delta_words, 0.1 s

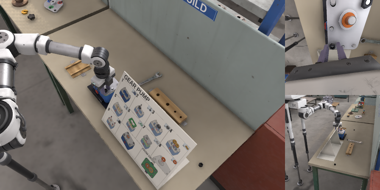R -149 894 643, 0 100 -1, 60 0 80, 26. Base. Camera 998, 3 82 57, 100 -3 0

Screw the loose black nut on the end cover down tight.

R right 0 close 14
